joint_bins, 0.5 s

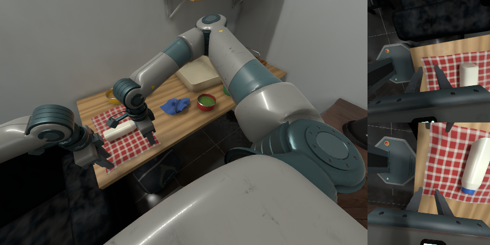R joints 97 25 -103 129 -92 78 13, 429 -66 50, 0 0 -100, 100 0 0, 40. L joints 79 34 -83 133 83 -97 8, 427 118 51, 0 0 -100, 100 0 0, 40. Torso joints 628. Base. Head -34 54. Camera 116 -41 544, 49 -33 -81, -56 -83 0

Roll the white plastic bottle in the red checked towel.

117 126 118 123 112 122 128 80 116 129 119 124 109 134 123 79 129 128 128 128 128 128
